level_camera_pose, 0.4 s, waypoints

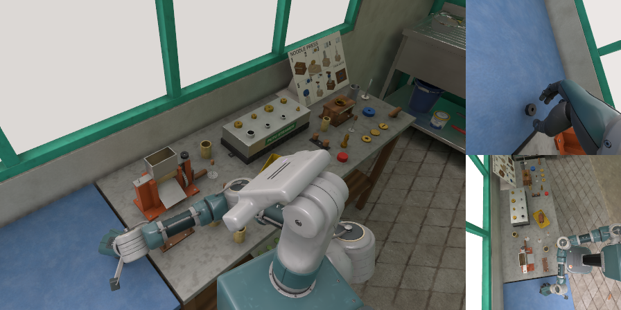R -321 952 528, 9 93 34, -97 0 25, 42, tips 15 19 124, 23 76 125, 6 75 125, -9 40 66, -21 39 59. Base. Camera 1005, 2 69 72, 100 -3 0
R420738382509593534403500525042t500500500i500500500m500500500r500500500l500500500 B500500500

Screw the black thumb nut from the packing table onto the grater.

R420747382509593534403500526027t501514498i500493499m500494499r500501498l500500498
